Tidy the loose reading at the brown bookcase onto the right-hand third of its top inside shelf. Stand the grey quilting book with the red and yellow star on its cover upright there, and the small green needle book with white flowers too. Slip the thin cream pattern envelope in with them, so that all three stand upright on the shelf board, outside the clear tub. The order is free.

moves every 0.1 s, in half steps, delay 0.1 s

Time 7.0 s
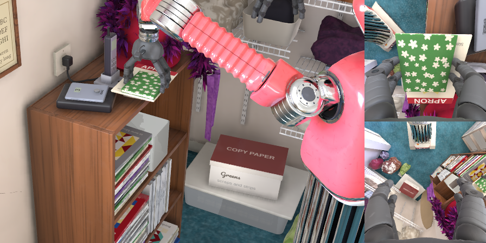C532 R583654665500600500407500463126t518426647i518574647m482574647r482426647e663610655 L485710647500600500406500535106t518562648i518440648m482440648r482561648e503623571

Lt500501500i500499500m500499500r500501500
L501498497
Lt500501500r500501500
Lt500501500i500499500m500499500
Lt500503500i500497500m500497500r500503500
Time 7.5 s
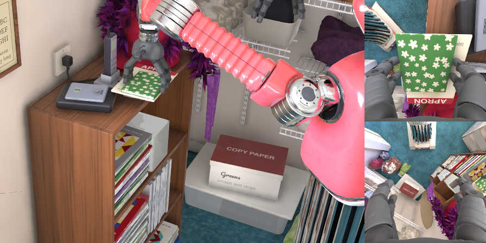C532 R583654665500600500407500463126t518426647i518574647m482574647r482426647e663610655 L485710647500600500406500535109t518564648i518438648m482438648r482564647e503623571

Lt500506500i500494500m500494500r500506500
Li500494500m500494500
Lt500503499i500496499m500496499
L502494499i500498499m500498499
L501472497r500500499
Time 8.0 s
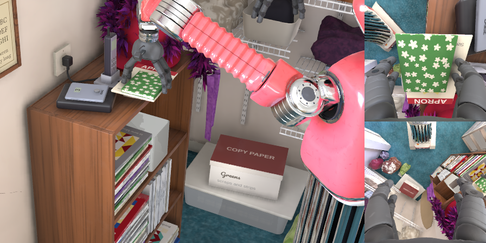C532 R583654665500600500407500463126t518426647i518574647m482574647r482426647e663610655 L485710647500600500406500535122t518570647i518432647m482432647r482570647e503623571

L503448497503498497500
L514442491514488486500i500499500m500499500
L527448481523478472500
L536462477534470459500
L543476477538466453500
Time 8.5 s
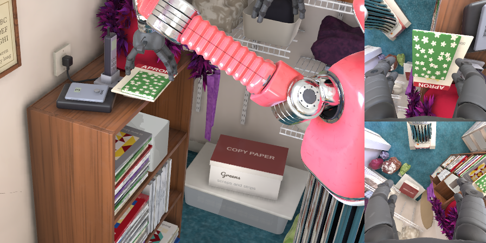C532 R583654666500600500407500463126t518426647i518574647m482574647r482426647e663610655 L490698645513598513404510525124t518570647i518430647m482430647r482570646e502621562

L549476483539464451500
L552468491540466448500e471582391
L552460495542468447500e478598397
L551454498542470447500e486606409
L549446500541472446500e495612420
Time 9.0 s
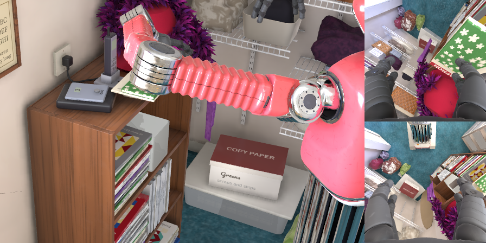C532 R583654665500600500407500463126t518426647i518574647m482574647r482426647e663610655 L503690644543572555412548505124t518570647i518430647m482430647r482570646e494639533

L546438502541474444500
L539432502541478446500
L533428502543478445500
L528426500542478443500
L520426497541478444500
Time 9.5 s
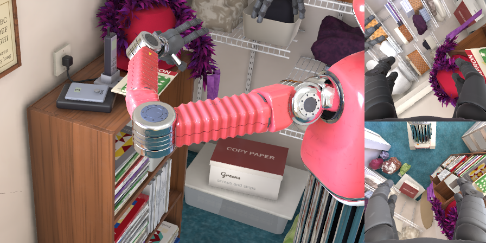C532 R583654665500600500407500463126t518426647i518574647m482574647r482426647e663610655 L514671646550518585446583514124t518570647i518430647m482430647r482570646e495669516

L511428496541478444500
L503432497540478442500
L494438496537478441500
L488446496535478441500
L480460497533474440500
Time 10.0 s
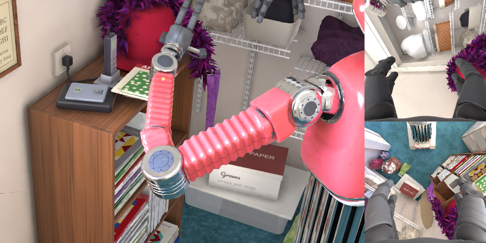C532 R583654665500600500407500463126t518426647i518574647m482574647r482426647e663610655 L515651645526465590489591539124t518570647i518430647m482430647r482570646e503697514

L473476502528472438500
L469498510521470436500
L468518517512468437500
L474550527498466439500
L484578536483466440500
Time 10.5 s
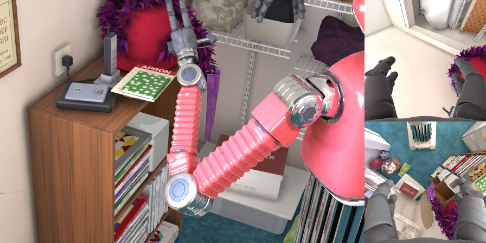C532 R583654665500600500407500463126t518426647i518574647m482574647r482426647e663610655 L505650648475448582525578557124t518570647i518430647m482430647r482570646e519726530

L502602540469468448500
L518620542457470454500e538530565
L533624535448476466500e527518554
L542628525442480473500e526514552
L549624511437486481500e525512544
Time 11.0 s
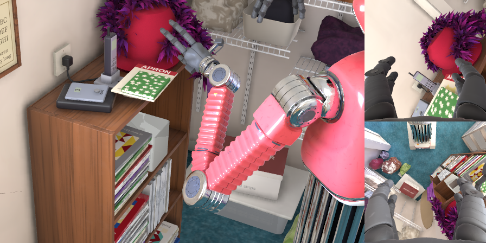C532 R583654665500600500407500463126t518426647i518574647m482574647r482426647e663609655 L508682658439495579544581539124t518570647i518430647m482430647r482570646e531737548

L556622502433490487500e525510542
L560620488431492492500e523508538
L557610476432496496500e521506533
L552596469435498497500e520504529
L544576468444498500500e516502526
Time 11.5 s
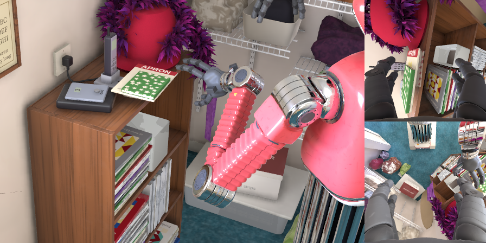C532 R583654665500600500407500463126t518426647i518574647m482574647r482426647e663610655 L523715655435544562548587489124t518570647i518430647m482430647r482570646e538739558

L533554474460500501500
L521536483472500500500
L510516492
L503502497496500500500
L501498497
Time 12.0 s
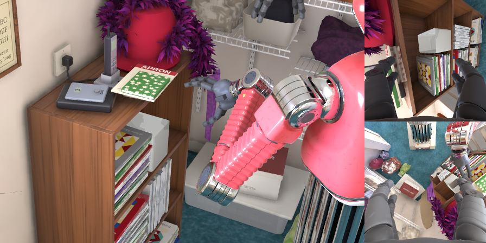C532 R583654665500600500407500463126t518426647i518574647m482574647r482426647e663610655 L529727650434559547548581466124t518570647i518430647m482430647r482570646e541740562

hold
hold
R501504497e499526513 L500504500e515514501
R501516497e494556528 L500516500e532534499
R501532502e491580531 L502530499e540550499
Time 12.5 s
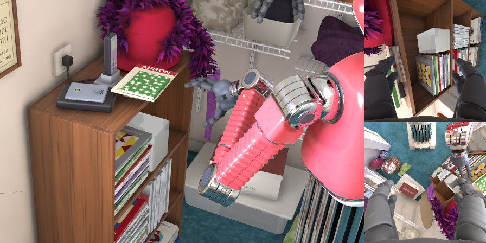C532 R583655665500600500407500463126t518426647i518574647m482574647r482426647e663611656 L529728650434559547548581466124t518570647i518430647m482430647r482570646e542741562

R501540502e490586530 L500540500e540558498
R500550500e489590528 L499550498e540560493
R501552497e490586525 L501552497e538558492
R501544497e491572516 L501542497e529552497
R501540497e490566512 L501538497e525550503
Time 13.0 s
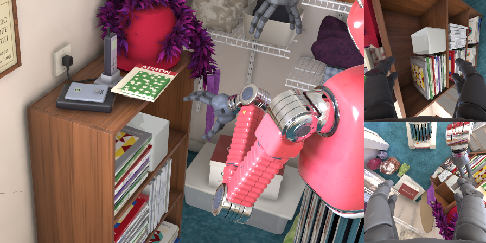C532 R583668666500600500407500463126t518426647i518574647m482574647r482426647e661634664 L529741650435559547548581465124t518570647i518430647m482430647r482570646e552756561

R499538498e489564511 L499538498500500500500e523550504
R500538500e489562511 L500540500e523548504
R501540497e492562512 L502540499e524550501
R501542497e492564512 L501542497e526550501
R499540498e491560510 L499540498e525548503
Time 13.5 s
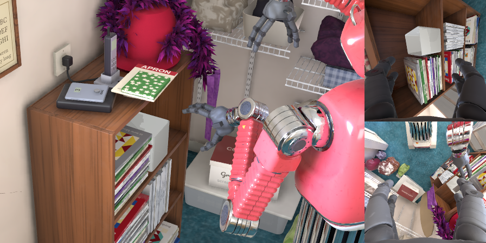C532 R583679666500600500407500463126t518426647i518574647m482574647r482426647e658651667 L529752650435559547548581465124t518570647i518430647m482430647r482570646e559770561

R499540498e491558510 L502540499e527550504
R501538497e495550508 L502538499e527548504
R501538497e498544507 L501538497e532548505
R501534497e498540507 L499534498e535548508
R501526497e498536505 L500526500e535544514
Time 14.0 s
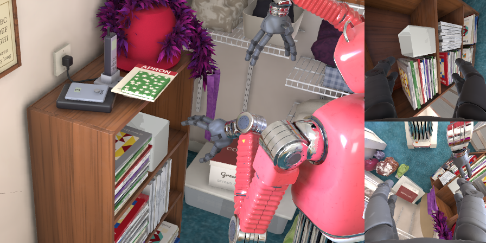C532 R583691666500600500407500463126t518426647i518574647m482574647r482426647e657666670 L529764650435559547548581465124t518570647i518430647m482430647r482570646e566783562

R501514497e499522503 L502514499e537530514
R501502497 L501502497e533512507
Le517500500
hold
hold
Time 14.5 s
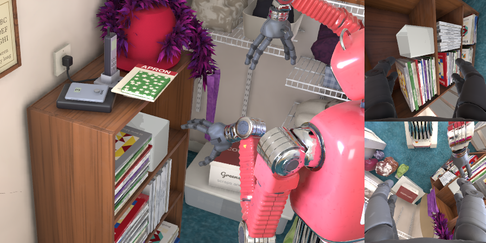C532 R583693665500600500407500463126t518426647i518574647m482574647r482426647e656671670 L529766650434559547548581466124t518570647i518430647m482430647r482570646e574789565

hold
L485500506t500497500i500502500m500502500r500497500
R501498497 L468500512t500494500i500506500m500506500r500493500
L462502517t500491500i500509500m500509500r500491500
L461500517t500490500i500510500m500510500r500490500
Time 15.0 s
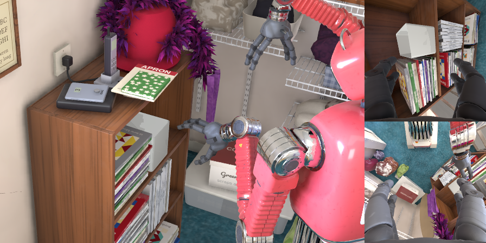C532 R583694665500600500407500463126t518426647i518574647m482574647r482426647e656671671 L525767652434559547548581466115t518565647i518434647m482434647r482565646e573789566

L461500515t500492500i500510500m500510500r500490500
L461500515t500494500i500510500m500510500r500489500
L462500517t500495500i500511500m500511500r500489500
L463500516t500494500i500511500m500510500r500495500
L461500515t500493500i500504500m500504500r500495500
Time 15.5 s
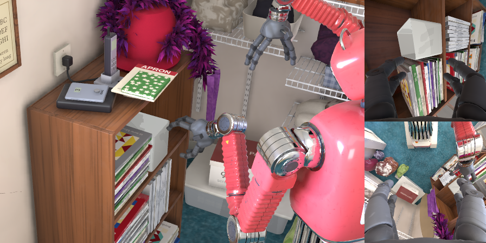C532 R583694666500600500407500463126t518426647i518574647m482574647r482426647e657671671 L514768657434559547548581465087t518553647i518450647m482450647r482549646e567788570

L461500515t500493500i500504500m500504500r500496500
L463500516t500500501i500507500m500507500r500492500
L465500515t500488499i500527496m500527496r500474497
L466502513t500501500i500500499m500500499r500500501
L468504512t500499499i500493500m500493500r500507500
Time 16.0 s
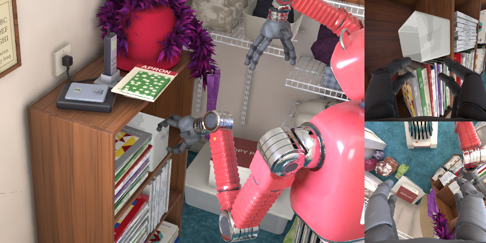C532 R583694666500600500407500463126t518426647i518574647m482574647r482426647e657671671 L504769662434559547548581466057t518542647i518469646m482469646r482532646e561786573

L472506511
L476506509
L479510506r500502500
L484518502i500499500
L491516493
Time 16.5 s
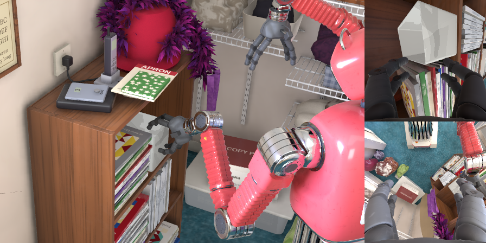C532 R583694666500600500407500463126t518426647i518574647m482574647r482426647e657671671 L497772664434559547548581466071t518544646i518457646m482456646r482544646e558785575

L494508485e494506479
L493502481
L491500478501498502500
L491496478
L492496479
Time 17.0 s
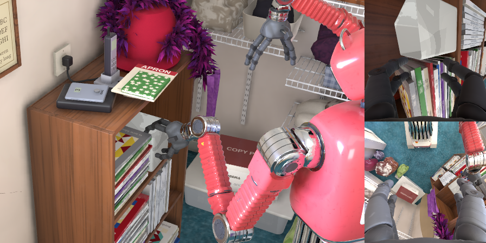C532 R583694666500600500407500463126t518426647i518574647m482574647r482426647e656671671 L494774660434558547548581466072t518544646i518457646m482456646r482544646e557786570

L495498487
Lm500499500
hold
hold
hold
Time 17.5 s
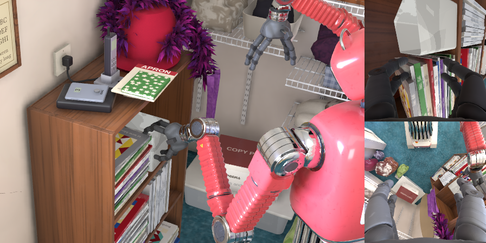C532 R583694666500600500407500463126t518426647i518574647m482574647r482426647e656671671 L494774659434558547547581466072t518544646i518457646m482456646r482544646e556787568

L498496494
hold
L500496489
L505496485
L514496482m500501500
L526496479502498499500
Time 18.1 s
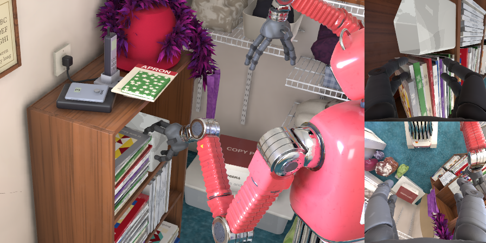C532 R583694666500600500407500463126t518426647i518574647m482574647r482426647e657671671 L494774658434559547547581465072t518544646i518457646m482454647r482544646e556787567

L532496477m500502500
L532496477
L532496477m500503500
L530496478
L530496478
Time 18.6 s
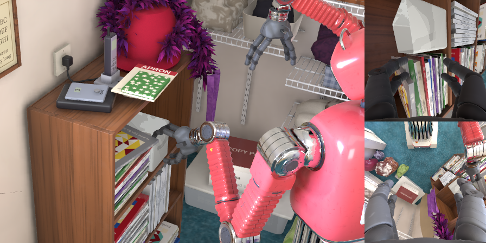C532 R583694666500600500407500463126t518426647i518574647m482574647r482426647e656671671 L503774654434559547547581465072t518544646i518457646m482455647r482544646e562789563

L526496479
L517498487
L506498493
hold
hold
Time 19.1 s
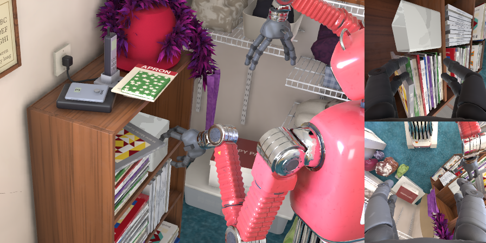C532 R583694666500600500407500463126t518426647i518574647m482574647r482426647e656671671 L508774650434559547547581466072t518544646i518457646m482456647r482544646e566790560

L507480502t500496500i500504500m500504500r500496500
L510466505503500501500t500493500i500507500m500507500r500493500
L502468493511502513500t500490500i500510500m500509500r500490500
L485478478520504524500t500489500i500511500m500510500r500489500
L474488467524504529500t500489500i500512500m500511500r500488500
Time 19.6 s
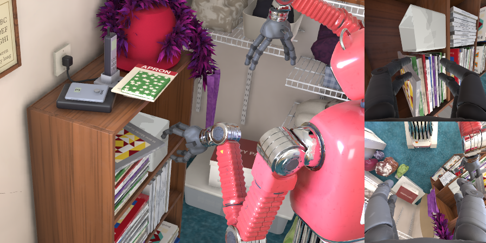C532 R583694666500600500407500463126t518426647i518574647m482574647r482426647e656671671 L508769650431552551542586470055t518536646i518464646m482464647r482537646e566790561

L473492468524506529500t500497499i500505499m500505499r500495499
L473496470525506531500t500485496i500522494m500523493r500478494
L471496470525506531500t500498500i500501500m500502500r500499500
L471498468523506532500t500500501i500501501m500501501r500499501
L472498472522508530500t500503502i500493503m500494503r500506503
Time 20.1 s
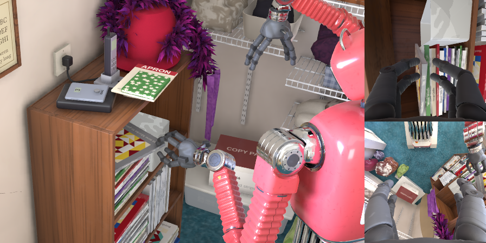C532 R583694665500600500407500463126t518426647i518574647m482574647r482426647e656671671 L500767642424519562515598489028t518523645i518479645m482479645r482521645e566789535

L473498487517506523500
L475500501511504513500e502498495
L482500505
L494498500501500502500
hold
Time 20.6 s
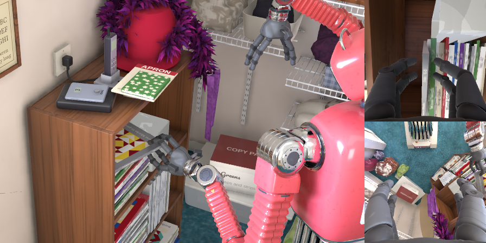C532 R583694666500600500407500463126t518426647i518574647m482574647r482426647e657671671 L494767640425501566501600500034t518525646i518475647m482475647r482525647e568788528

hold
Lt500499500i500502500m500502500r500498500
Lt500495500i500505500m500505500r500495500
Li500505500m500505500r500495500
Lt500495500i500505500m500505500r500495500
Lt500495500i500505500m500505500r500495500
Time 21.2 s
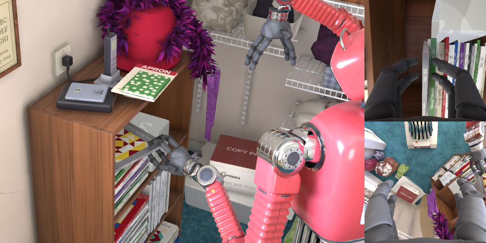C532 R583694665500600500407500463126t518426647i518574647m482574647r482426647e657671671 L494767640425501566501600500025t518520646i518479647m482480647r482521647e568788528

Lt500496500i500505500m500505500r500495500
Lt500495500i500505500m500505500r500495500
Lt500496500i500505500m500505500r500495500
Lt500496500i500505500m500505500r500495500
Lt500495500i500505500m500505500r500494500
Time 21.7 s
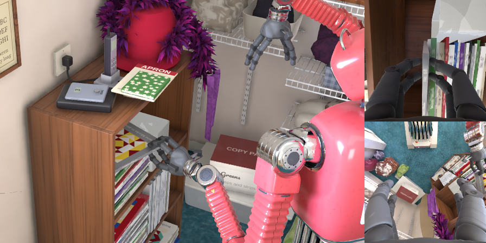C532 R583694665500600500407500463126t518426647i518574647m482574647r482426647e657671671 L494767640425501566501600500011t518513647i518486647m482487647r482514647e568788528

Lt500501500i500503500m500501500r500499500
Lt500487494i500519491m500520491r500481491
Lt500474485i500536476m500537476r500464476
Lt500466477i500545463m500546463r500454463
L502498499500498500500i500544465m500545464r500455464
L510498505501486502500m500544465r500455465
L521498509502474499500t500468479r500456466
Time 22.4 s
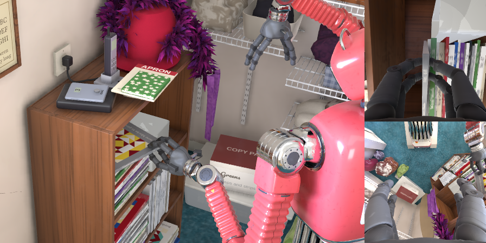C532 R583694665500600500407500463126t518426647i518574647m482574647r482426647e657671671 L494767640425501566500600500005t518511645i518490646m482490646r482511646e569788528

L529496515502466499500
L530496516500464500500e597502596
L525496514500468500500e558498572
L519496510500474500500e520498546
Le504500522
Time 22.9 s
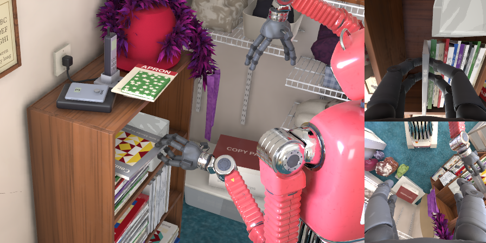C532 R583694666500600500407500463126t518426647i518574647m482574647r482426647e656671671 L500767644410500543500600500005t518510645i518490646m482490646r482510646e590790548

L504496500
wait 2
Lt500483491i500526486m500526486r500474486
L501496497500498500500t500499500i500501500m500501500r500499500
Lt500501500i500499500m500499500r500501500
hold
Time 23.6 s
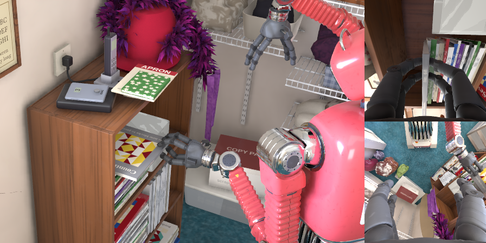C532 R583694665500600500407500463126t518426647i518574647m482574647r482426647e656671671 L501766644408500538500600500006t518512646i518489646m482489646r482512646e590790551

Lt500500499m500500499r500499499
Li500500499m500500499r500499499
Lt500504500i500495500m500495500r500504500
Lt500509500i500490500m500490500r500508499
Lt500509501m500492501r500509500
Lt500504500i500495500m500495500r500505500
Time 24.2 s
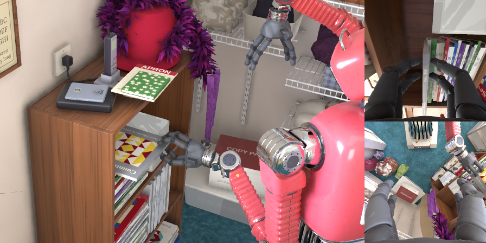C532 R583694665500600500407500463126t518426647i518574647m482574647r482426647e656671671 L501766644407500538500600500022t518520646i518481646m482481646r482518646e591790551

hold
Lt500499500
L495498487
L485498467i500500501
L476498443502502499500
L468496422e478498425
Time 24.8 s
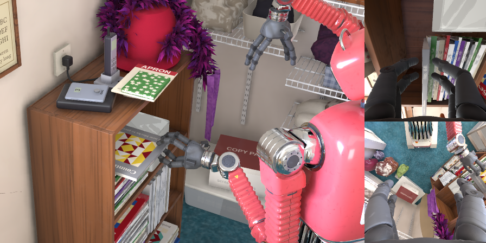C532 R583694666500600500407500463126t518426647i518574647m482574647r482426647e656671671 L500767641407500538500600500027t518521646i518478646m482478646r482522646e590790549

L461496416500502500500e470494417
L456496418
L453498428500502500500
L451498433
L455498444
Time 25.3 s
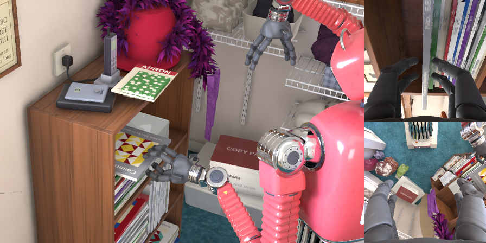C532 R583694665500600500407500463126t518426647i518574647m482574647r482426647e657671671 L489767621408500540501600500027t518521646i518478647m482478646r482522646e583788529

L466496457
L480496476
L491498488
hold
hold
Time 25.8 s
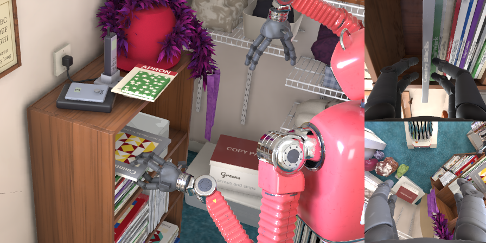C532 R583694665500600500407500463126t518426647i518574647m482574647r482426647e657671671 L481766611408500540501600500027t518521646i518478647m482478646r482522646e578786521

hold
Lt500498500i500504499m500503500r500498500
Lt500496500i500506499m500504500r500496500
Li500506500
Lt500496500i500504500m500504500r500496500
Lt500496500i500504500m500504500r500496500
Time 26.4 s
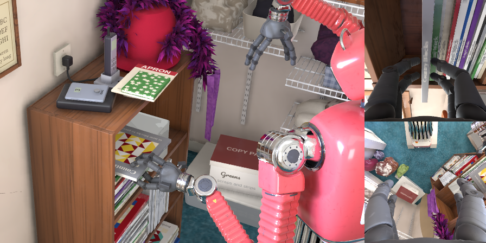C532 R583694665500600500407500463126t518426647i518574647m482574647r482426647e657671671 L481767611408500540501600500019t518518646i518483646m482482646r482519646e579786521

Lt500496500i500505500m500504500r500496500
Lt500496500i500505500m500504500r500496500
Lt500496500i500505500m500504500r500496500
Lt500501500i500500499m500504500r500496500
Li500500499m500502500r500499500
